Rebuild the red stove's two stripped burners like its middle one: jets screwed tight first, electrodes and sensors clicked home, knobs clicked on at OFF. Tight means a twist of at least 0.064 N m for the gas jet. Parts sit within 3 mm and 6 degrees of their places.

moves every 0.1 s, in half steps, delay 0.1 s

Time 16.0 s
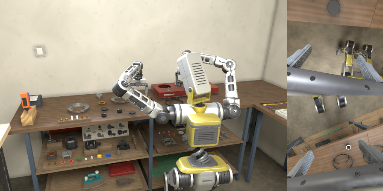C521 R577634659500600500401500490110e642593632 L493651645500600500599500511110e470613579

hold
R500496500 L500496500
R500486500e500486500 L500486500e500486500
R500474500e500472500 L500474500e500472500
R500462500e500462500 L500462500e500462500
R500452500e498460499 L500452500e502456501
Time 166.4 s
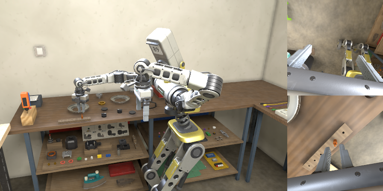C521 R392680643500600500595500468022e458623670 L500614491500600500474500596110e569576479

R500504500
R500528500
R500552500498500499500
R499556502
R499544502
R500524500
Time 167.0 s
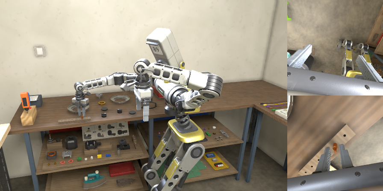C521 R392689643500600500595500468022e458627669 L500614491500600500474500596110e569576479

hold
hold
R500500500500500500478
hold
hold
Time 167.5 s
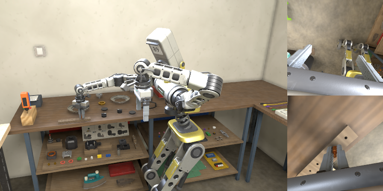C521 R392692643500600500595500468011e458628668 L500614491500600500474500596110e569576479

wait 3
R500478500
R500458500
R500448500
R500454500
R500472500
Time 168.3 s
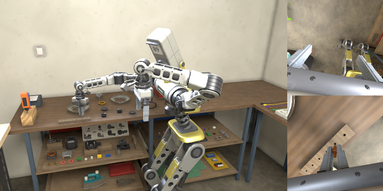C521 R392685643500600500595500468011e459625669 L500614491500600500474500596110e569576479

hold
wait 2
R500498500
B495500500
R500500500 B484500500
B468500499
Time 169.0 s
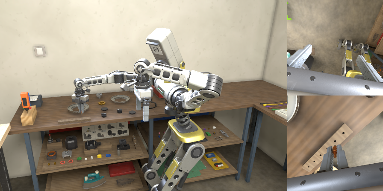C521 R392681643500600500595499468011e459624670 L500615491500600500474500596110e570576479

B455500499
B449500499
B451500500
B459500500
B473500499
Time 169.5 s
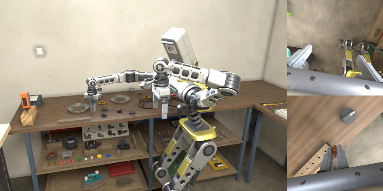C521 R414681649500600500595500468011e481624676 L523614497500600500474500597110e591576485

hold
hold
hold
hold
hold
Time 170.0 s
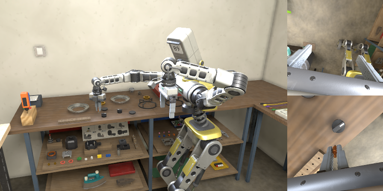C521 R421682651500600500595499468011e488624678 L528615499500600500474500597110e598576486

hold
R502500504500498500500
R519498518500492500500
R537496538500484500500
R557494559500476500500
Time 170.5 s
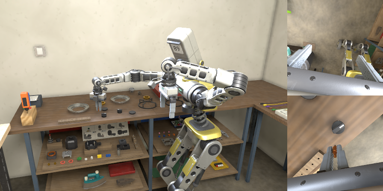C521 R422681653500600500596500470011e489624681 L528615499500600500474500597110e598576486

R569492569498472499500
R575492574498470499500
R577494575501468498500
R577494575501468498500
R574494576499468497500
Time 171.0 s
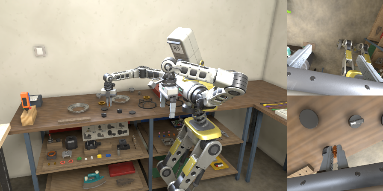C521 R441679671500600500600500496011e504623705 L529614499500600500474500597110e598576486

R574494576498468499500
R575492574500468500500
R577492575500468500500
R576494577501468498500
R574494576501468498500
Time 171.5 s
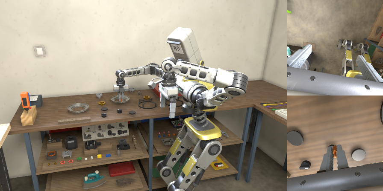C521 R461677691500600500596500526011e527620722 L529614499500600500474500597110e598576486

R574494576501468498500
R574494576498468499500
R575494574498468499500e589496515
R575494574500468500500
R574494576500468500500
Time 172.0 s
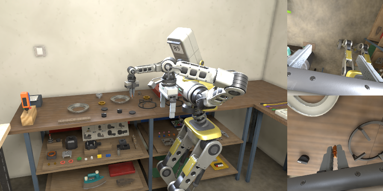C521 R482676712500600500584500554011e552618728 L529614499500600500474500597110e598576486

R576494577501468498500
R574494576501468498500
R574494576500468500500e574500488
R574492576500468500500e566502485
R574494576500468500500e563500483
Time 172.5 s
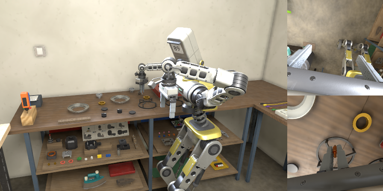C521 R503674733500600500565500576011e574616726 L529614499500600500474500597110e598576486

R574494576501468498500e553496483
R574494576501468498500e549498482
R574494576500468500500e540500484
R574494576500468500500e535504485
R574496576500468500500
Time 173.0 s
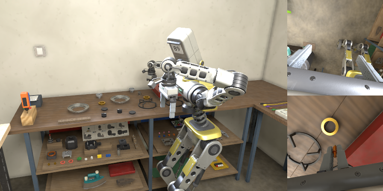C521 R523672753500600500540500592011e588616722 L529614499500600500474500597110e598576486

R575498574501466498500
R577498575503466499500
R576498577502468501500
R574500576500468500500e492508504
R573500574501466498500
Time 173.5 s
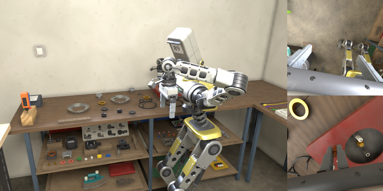C521 R544672774500600500510500599011e592616720 L529614499500600500474500597110e598576486

R571500573501468498500
R563504563500472500500
R548512550502478501500
R529524532503486499500
R515532517501492498500
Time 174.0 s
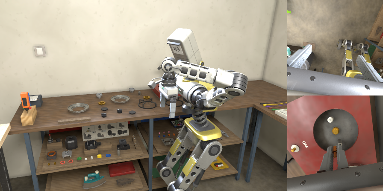C521 R562673791499600500484500599011e585618723 L529614499500600500474500597110e598577487

R504522508
hold
hold
hold
R500506500
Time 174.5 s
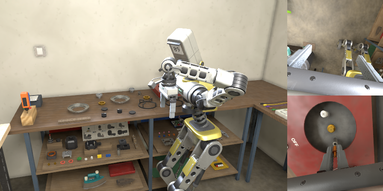C521 R564677794500600500481500598011e583620724 L529614499500600500474500597110e598577487

R500514500
R500518500
R499516502
R499510502
hold
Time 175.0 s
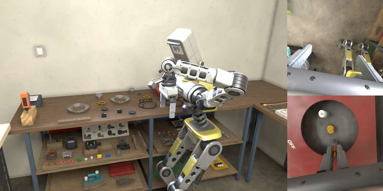C521 R564681794500600500481500598011e583621724 L529614499500600500474500597110e598577487

R498500499
hold
hold
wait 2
R500510500
R500520500
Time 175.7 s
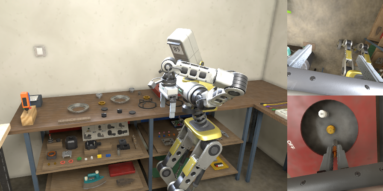C521 R564681794500600500481500598011e583621724 L529614499500600500474500597110e598577487

R500522500
R500520500
R498522499
hold
hold
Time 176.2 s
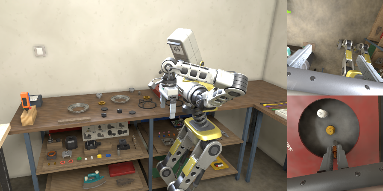C521 R564683794500600501481499598011e583623724 L529615498500600500474500597110e598577487

R498510499
R498500499
R498496499
hold
hold
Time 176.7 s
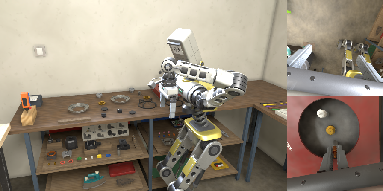C521 R564683794500600500481500598011e583622724 L529614499500600500474500597110e598577487

R498496499500500500512
hold
hold
hold
R502498501
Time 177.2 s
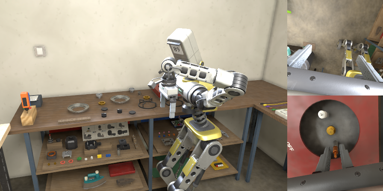C521 R564683794500600500481500598023e583622724 L529614499500600500474500597110e598577487

R500476500
R494454498
R482446495
R464450492500500500526
R440468485
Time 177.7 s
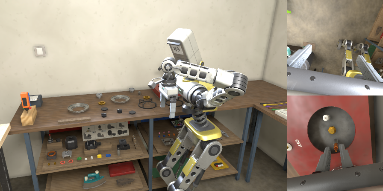C521 R561673793500600501481499598023e583618724 L529614499500600500474500597110e598577487

R417488479e480496508
R407502477e475506507
R405510476
R405518476
R405526476
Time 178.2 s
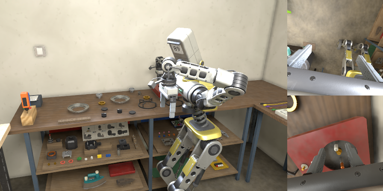C521 R538672787500600501481500598049e577616726 L529614499500600500474500597110e598576487

R404530477
R407530477
R408532478e443516505
R408532478
R411530477
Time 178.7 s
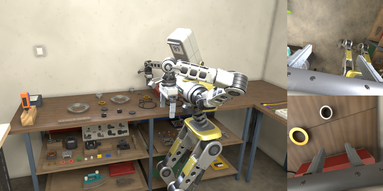C521 R513680781500600500481500598049e563619728 L529615499500600500474500597110e598577487

R420528479
R437522486
R455516491
R479508495
R494502498
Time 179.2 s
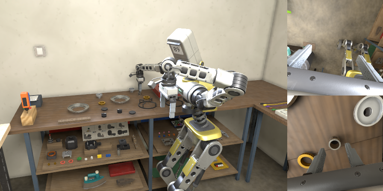C521 R495686777500600500481500598049e547621727 L529614499500600500474500597110e598577487

hold
hold
R500518500
R502534501
R500536500
R500528500
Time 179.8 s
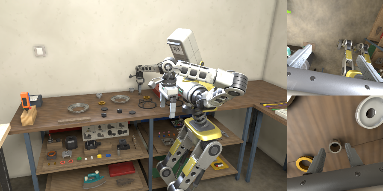C521 R495690777500600500481500598049e545621727 L529614499500600500474500597110e598577487

R502516501
hold
hold
R498500499499498502460
R498500499499498502460
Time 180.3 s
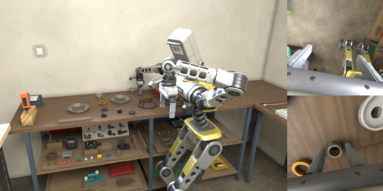C521 R495694777500600500481500598049e544621727 L529614499500600500474500597110e598577487

R500500500500500500469
hold
hold
hold
R504480501500498500500
R515460503500496500500
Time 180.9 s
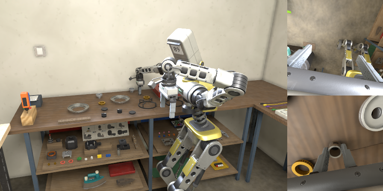C521 R495693777500600500480500598030e544621727 L529614499500600500474500597110e598577487

R538452509500488500500
R557454513500478500500e558496508
R571454517498474499500e563498504
R577452519498472499500
R581452520500470500500
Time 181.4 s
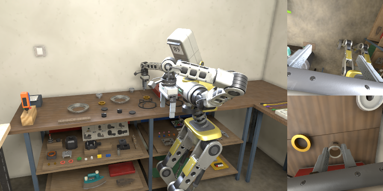C521 R508681780500600500464500593030e557620728 L529614499500600500474500597110e597577487

R581452520500468500500
R583456521500468500500
R586464520500468500500
R587472521500468500500e545496492
R587478521500466500500
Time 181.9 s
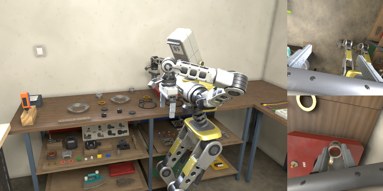C521 R531669786499600500438500578030e572616727 L529614499500600500474500597110e598577487

R586488520500466500500
R581498520500470500500
R566510517499476497500
R547524513501482498500
R524544507500490500500
